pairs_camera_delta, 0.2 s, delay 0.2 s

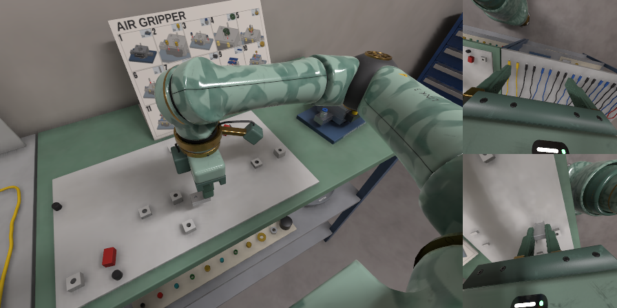R -50 62 444, -1 66 75, 35 71 -61, 21. L -447 216 70, 0 66 75, -88 36 -32, 110. Base. Head -29 49. Camera 1318, 0 -66 -75

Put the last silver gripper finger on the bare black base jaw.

R: position x=+78 y=-66 z=+21 rotation rx=-0.1 ry=-2.1 rz=-2.6 grip=-21 | L: position x=+1 y=-1 z=+0 rotation rx=+0.0 ry=-0.1 rz=+0.1 | base forward=+0 left=+0 turn_left=+0.0
